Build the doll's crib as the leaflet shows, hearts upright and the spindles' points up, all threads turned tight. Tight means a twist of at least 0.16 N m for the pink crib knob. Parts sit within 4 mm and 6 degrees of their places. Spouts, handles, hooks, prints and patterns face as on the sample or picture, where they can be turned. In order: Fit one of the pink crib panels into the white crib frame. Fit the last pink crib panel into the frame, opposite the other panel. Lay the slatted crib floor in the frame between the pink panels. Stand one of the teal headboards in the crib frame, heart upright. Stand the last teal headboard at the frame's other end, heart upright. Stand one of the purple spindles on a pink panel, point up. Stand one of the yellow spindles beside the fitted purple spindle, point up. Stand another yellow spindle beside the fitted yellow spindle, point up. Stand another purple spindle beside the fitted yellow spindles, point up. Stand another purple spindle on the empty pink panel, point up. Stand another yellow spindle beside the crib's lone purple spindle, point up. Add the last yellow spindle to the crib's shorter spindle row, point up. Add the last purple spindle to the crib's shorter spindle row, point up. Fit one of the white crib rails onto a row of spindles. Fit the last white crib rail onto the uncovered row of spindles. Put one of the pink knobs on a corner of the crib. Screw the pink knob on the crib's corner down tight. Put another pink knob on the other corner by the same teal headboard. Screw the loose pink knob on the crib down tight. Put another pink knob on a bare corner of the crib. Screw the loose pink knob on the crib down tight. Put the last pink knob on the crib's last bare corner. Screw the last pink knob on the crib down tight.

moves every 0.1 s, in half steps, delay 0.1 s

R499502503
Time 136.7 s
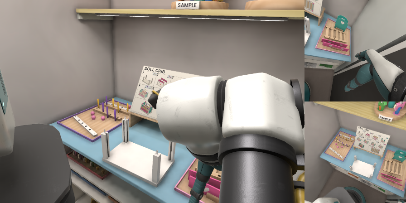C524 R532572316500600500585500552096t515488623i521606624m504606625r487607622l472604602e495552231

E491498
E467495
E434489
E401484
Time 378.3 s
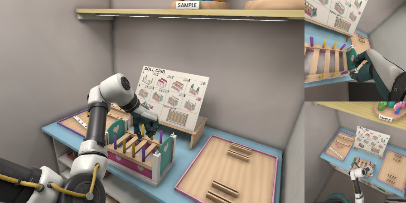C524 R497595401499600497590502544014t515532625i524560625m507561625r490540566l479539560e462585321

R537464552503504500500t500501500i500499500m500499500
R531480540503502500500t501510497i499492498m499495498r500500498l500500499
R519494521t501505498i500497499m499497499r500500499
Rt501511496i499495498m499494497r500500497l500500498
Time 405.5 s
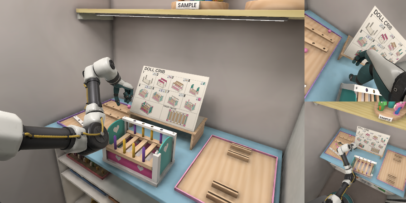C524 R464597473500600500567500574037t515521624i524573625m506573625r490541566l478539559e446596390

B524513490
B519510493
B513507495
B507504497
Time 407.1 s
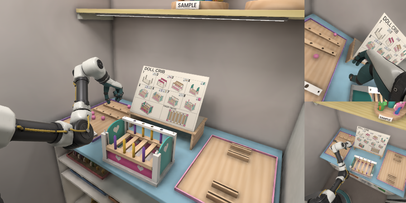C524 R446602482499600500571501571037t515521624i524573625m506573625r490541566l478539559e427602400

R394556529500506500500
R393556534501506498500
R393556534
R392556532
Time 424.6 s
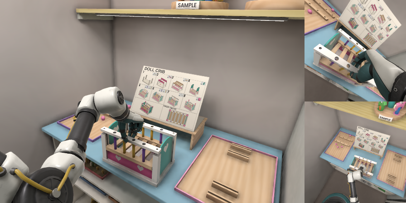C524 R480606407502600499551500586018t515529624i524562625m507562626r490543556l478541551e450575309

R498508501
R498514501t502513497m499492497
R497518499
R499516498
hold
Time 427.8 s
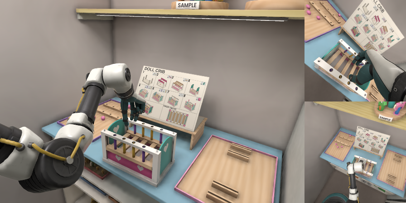C524 R481591420500599487535512593039t515519625i524573625m506574626r490540566l478539560e448567336

R525468565492466496500
R526470552495468493500
R525476536498474494500
R516484520501484497500
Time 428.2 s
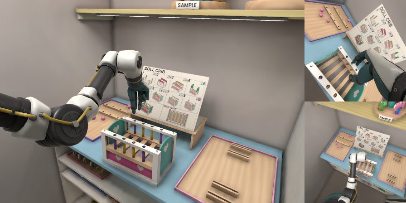C524 R487585432506598482514517597039t515519625i524573625m506574626r490540566l478539560e446557351

hold
hold
R499500498
hold
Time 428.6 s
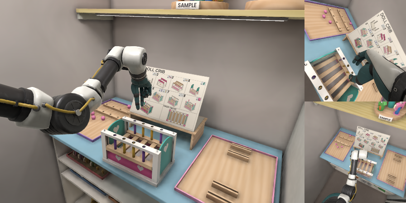C524 R489583434508598483510517598039t515519625i524573625m506574626r490540566l478539560e447555352

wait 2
B504497506
B511492515
B519487526
B526482536
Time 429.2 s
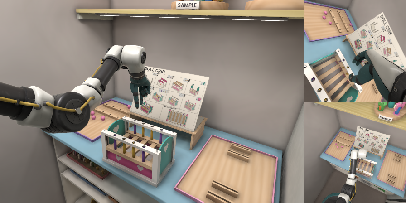C524 R487583439508598483507516598039t515519625i524573625m506574626r490540566l478539560e448555360

B533478546
B538475553
B543472560
B547470564
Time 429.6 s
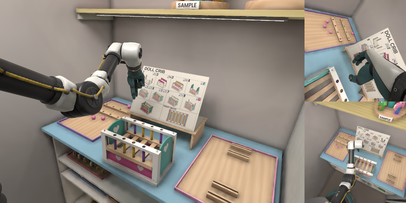C524 R477583470510598484493516598039t515519625i524573625m506574626r490540566l478539560e450555388

B548469566
B548469567
B547470565
B545471562
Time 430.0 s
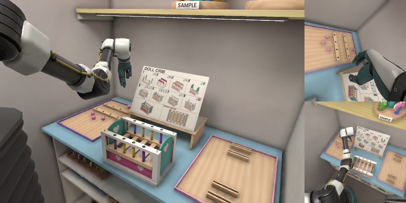C524 R457584510513598486474517595039t515519625i524573625m506574626r490540566l478539560e446555423

B540474556
B534477548
B528481540
B522485531
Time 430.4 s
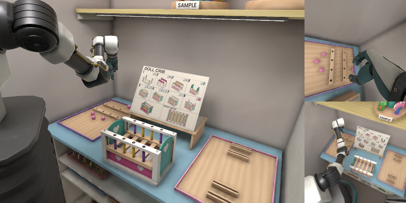C524 R435584539515598488460517590039t515519625i524573625m506574626r490540566l478539560e439555449

B514490520
B506495509
hold
hold
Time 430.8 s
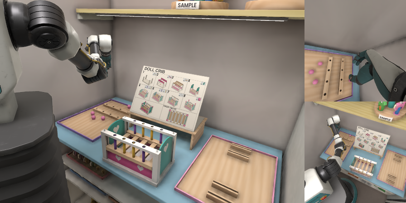C524 R427584547516598489455517588039t515519625i524573625m506574626r490540566l478539560e436555455

hold
hold
hold
R500506498
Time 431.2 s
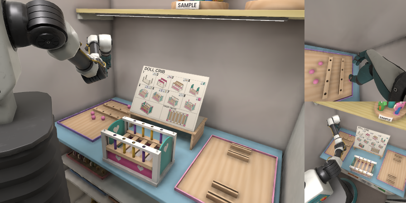C524 R428584546516598489455517588039t515519625i524573625m506574626r490540566l478539560e436555455

R500516496e502516500
R500530496e502532500
R498544498e502546502
R498552498e502552502
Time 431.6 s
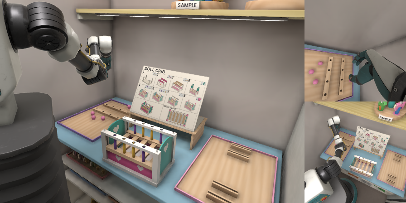C524 R428588546516598489455517588039t515519625i524573625m506574626r490540566l478539560e436560455

R498556498e502554500
R500554498e502552500
R500548498e502548502
R500542498e502546504
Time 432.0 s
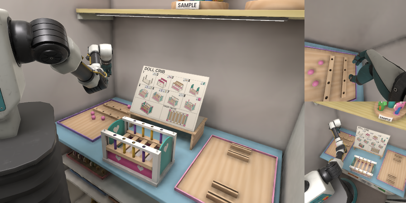C524 R428599546516598489455517588039t515519625i524573625m506574626r490540566l478539560e437570455

R498542498e502548504
R498544498e502550504
R498544498e502550504
R500546498e504550504
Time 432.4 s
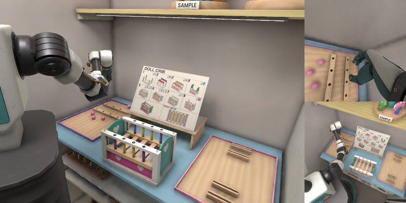C524 R428607546516598489455517588039t515519625i524573625m506574626r490540566l478539560e437580455

R500546498e504550504
R500546496e504550504
R498544496e504548504
R498540498e504546504
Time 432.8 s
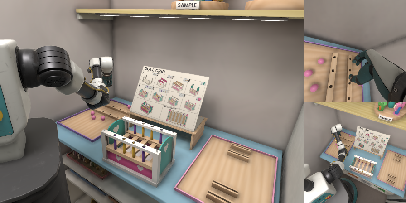C524 R428617546516598489455517588039t515519625i524573625m506574626r490540566l478539560e438590456

R500542498500500500500e504548506
R500542498e506550506
R500542498e506552506
R498536498e506550506
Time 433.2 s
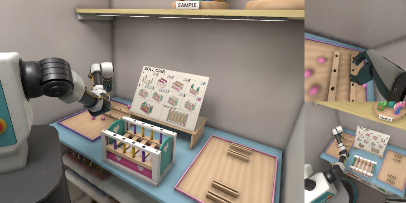C524 R428625546516598489455517588039t515519625i524573625m506574626r490540566l478539560e439600456

R500526498e508544508
Re506526506
hold
hold
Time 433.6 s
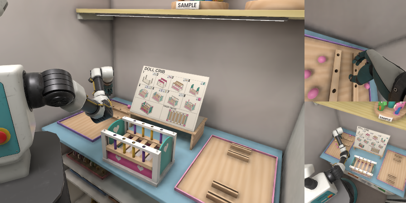C524 R428629546516598489455517588039t515519625i524573625m506574626r490540566l478539560e441606458

hold
hold
R498504498
R500500500500498500500
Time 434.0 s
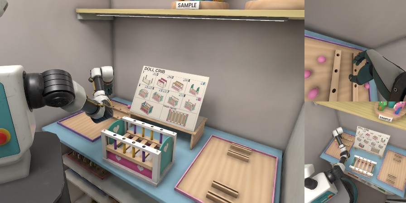C524 R428629546516598489455517588039t515519625i524573625m506574626r490540566l478539560e440605458

R504492514502490498500
R515482530506480498500
R535470543510472498500
R561462546512468498500
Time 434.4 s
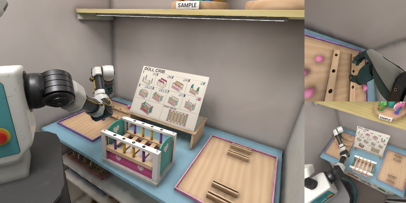C524 R430626550517598493448516584039t515519625i524573625m506574626r490540566l478539560e440601461

R587466539516470500500
R603476527518474503500
R613500515518480505500
R608522507516486505500
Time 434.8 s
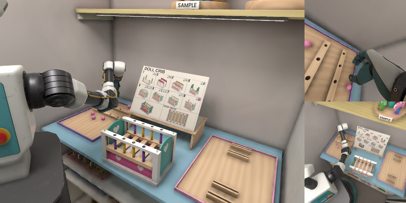C524 R447620558517598506433507574039t515519625i524573625m506574626r490540566l478539560e452592463

R586550501512492504500
R560564498508496502500
R530562497504498502500
R512550498
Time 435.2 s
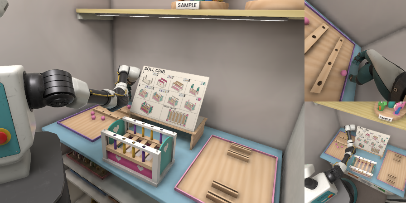C524 R462630559514598514429500570039t515519625i524573625m506574626r490540566l478539560e459591460

R502528498
hold
hold
hold
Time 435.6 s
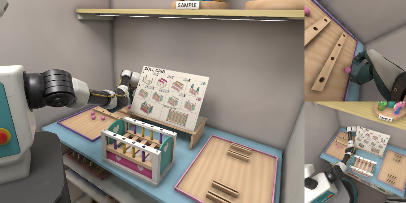C524 R463635559514598514429500570039t515519625i524573625m506574626r490540566l478539560e458592460

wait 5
R500500496
hold
R500500496
hold
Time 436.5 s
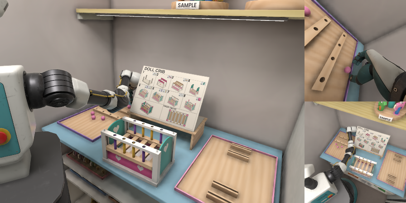C524 R463635559514598514429500570039t515519625i524573625m506574626r490540566l478539560e459592460

hold
R498520496
R498538498
R498544498
R500534500
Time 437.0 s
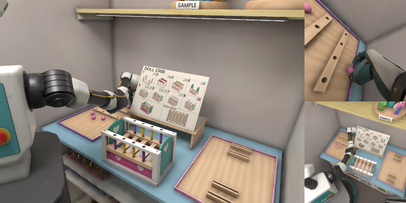C524 R463640559514598514429500570039t515519625i524573625m506574626r490540566l478539560e457593460

R500526498
R498522496
R498512496
hold
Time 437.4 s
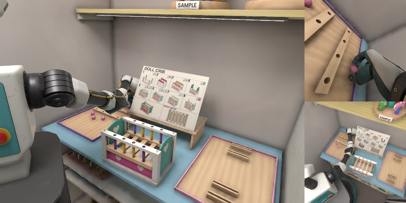C524 R463644559514598514429500570039t515519625i524573625m506574626r490540566l478539560e456593460

hold
Rt500506500i500496500m500494500
hold
Ri500496500
Rt500505500i500496500m500494500
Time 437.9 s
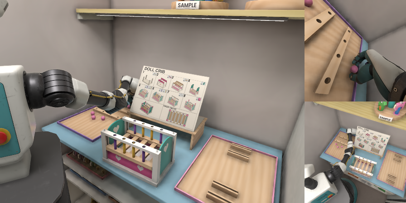C524 R463644559514598514429500570030t515525625i524570625m506569626r490540566l478539560e456593460

Rt500504500i500496500m500494500
Rt500504500i500496500m500494500
Rt500500499i500496500m500499500
Ri500496500m500500499
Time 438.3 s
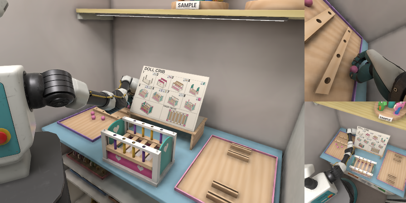C524 R463644559514598514429500570023t515527625i524565625m506564626r490540566l478539560e456593460

Ri500496500
Rt500499500i500495500
Ri500495500
R498500498i500495500
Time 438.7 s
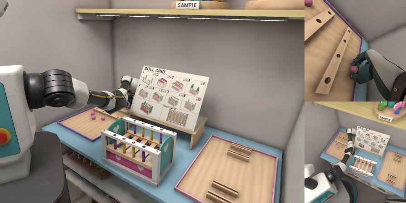C524 R463644559514598514429500570022t515525624i524560626m506565625r490540566l478539560e456593460

Rt501505499i499499499m500498499
Rt501511498i499498499m500496499r500500497l501500497
Rt501509498i499500499m500497499
R500500498i499497499m500497499r500500497
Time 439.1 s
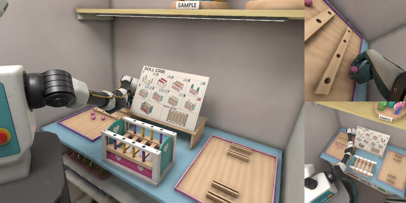C524 R463644559514598514429500570020t515528624i524561625m506564625r490540564l479539558e456593460

Rt501508499i499495499m500496499r500500497l501501497
Rt501509498i499494498m500495498r500500497
hold
Rt501511497i499494498m500494498r500500497l500500498
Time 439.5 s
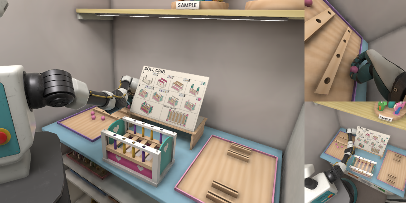C524 R463644559514598514429500570019t515528624i523560625m506563625r490540561l479540555e456593460

R498496498l500500498
R498480498
R496462498500498500500r500501498l500501498
R480444497500494500500
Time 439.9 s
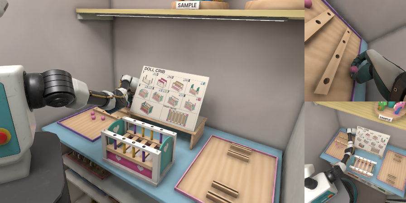C524 R463641559514598514428500570019t515528624i523560625m506563625r490540558l479540553e457593460

R456438497498490500500
R424450496496482500500r499501499l500501499
R402470493494476500500
R391492483496470500500
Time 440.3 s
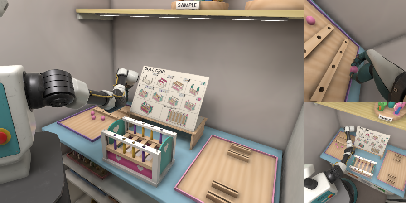C524 R450632559512598514421501562019t515528624i523560625m506563625r490541557l478542551e453593462

R391498475496468500500r500502499
R397506463496466500500
R405506457498468500500
R425508456500472500500
